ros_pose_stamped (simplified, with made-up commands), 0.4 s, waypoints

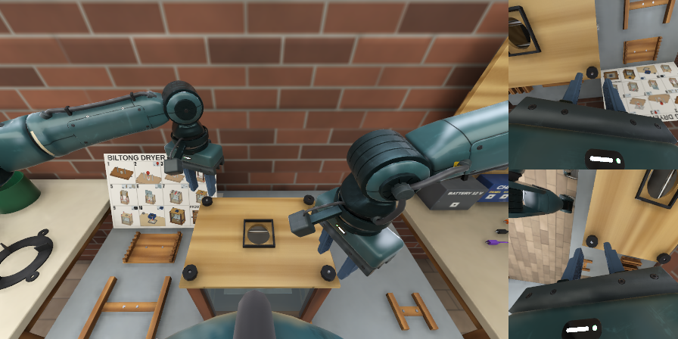R 283 -139 364, 0 0 -100, 89 46 0, 38. L 457 124 363, 0 0 -100, 35 94 0, 38. Base. Head 0 40. Camera 114 0 708, 77 0 -64, 0 -100 0
right_pose: {position: {x: 0.2829, y: -0.1385, z: 0.3636}, orientation: {x: 0.521, y: 0.854, z: 0.001, w: 0.000}}
right_gripper: {position: 0.0383}
left_pose: {position: {x: 0.4570, y: 0.1242, z: 0.3630}, orientation: {x: 0.176, y: 0.984, z: -0.002, w: 0.001}}
left_gripper: {position: 0.0384}
base: {forward: 0.0000, left: 0.0000, turn_left: 0.000}
head: {pan: 0.001, tilt: 0.698}

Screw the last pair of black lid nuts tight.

right_pose: {position: {x: 0.3052, y: -0.1385, z: 0.3723}, orientation: {x: 0.240, y: 0.971, z: -0.002, w: 0.002}}
left_pose: {position: {x: 0.4342, y: 0.1230, z: 0.3723}, orientation: {x: -0.128, y: 0.992, z: -0.001, w: 0.002}}
base: {forward: 0.0001, left: 0.0000, turn_left: 0.000}
head: {pan: 0.003, tilt: 0.698}
